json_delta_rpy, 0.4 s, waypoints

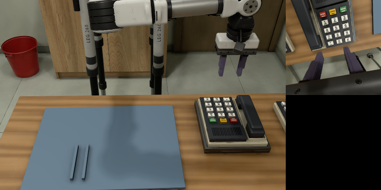R 574 340 175, 0 0 -100, -2 -100 0, 44. Base. Camera 1336 58 725, -77 2 -64, 2 100 0

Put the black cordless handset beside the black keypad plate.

{"done": true}
